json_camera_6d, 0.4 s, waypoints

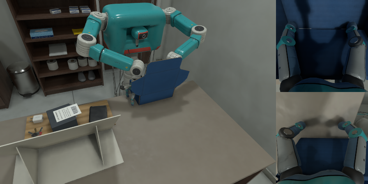R -11 37 1026, -3 76 65, 37 -60 71, 101, tips 0 -55 123, 54 0 123, 0 60 122, -55 0 123. L 194 -28 1108, -6 76 65, -93 -28 25, 87, tips 0 74 123, 74 0 122, 0 -27 123, -28 0 123. Base. Camera 1531, 6 -76 -65
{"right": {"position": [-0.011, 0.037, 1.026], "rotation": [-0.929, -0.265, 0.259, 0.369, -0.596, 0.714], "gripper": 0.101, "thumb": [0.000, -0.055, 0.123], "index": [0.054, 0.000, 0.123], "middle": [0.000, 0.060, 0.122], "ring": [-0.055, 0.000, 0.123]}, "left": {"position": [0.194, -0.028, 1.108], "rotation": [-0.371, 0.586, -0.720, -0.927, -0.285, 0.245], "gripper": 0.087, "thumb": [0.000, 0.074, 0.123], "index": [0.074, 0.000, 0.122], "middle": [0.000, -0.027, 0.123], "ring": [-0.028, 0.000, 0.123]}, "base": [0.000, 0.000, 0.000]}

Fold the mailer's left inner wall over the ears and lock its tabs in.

{"right": {"position": [-0.015, 0.048, 1.037], "rotation": [-0.928, -0.282, 0.244, 0.369, -0.594, 0.715], "gripper": 0.084, "thumb": [0.000, -0.055, 0.123], "index": [0.057, 0.000, 0.123], "middle": [0.000, 0.047, 0.123], "ring": [-0.053, 0.000, 0.124]}, "left": {"position": [0.194, -0.028, 1.108], "rotation": [-0.374, 0.591, -0.714, -0.926, -0.283, 0.251], "gripper": 0.079, "thumb": [0.000, 0.073, 0.123], "index": [0.073, 0.000, 0.123], "middle": [0.000, -0.019, 0.123], "ring": [-0.020, 0.000, 0.123]}, "base": [0.000, 0.000, 0.000]}
